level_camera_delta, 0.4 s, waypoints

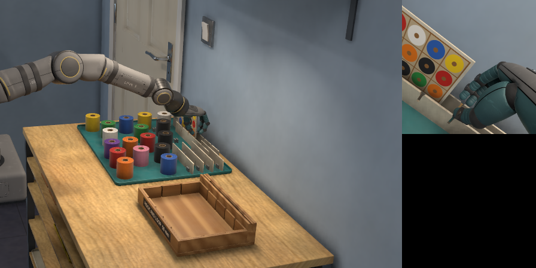R 34 736 1995, 12 95 28, 90 -23 37, 13, tips 13 26 104, 17 52 105, 3 52 105. Base. Camera 803, 2 35 94, 100 -7 0

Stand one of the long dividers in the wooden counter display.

R495512499500500500499t500501500i500499500m500499500 B500500500
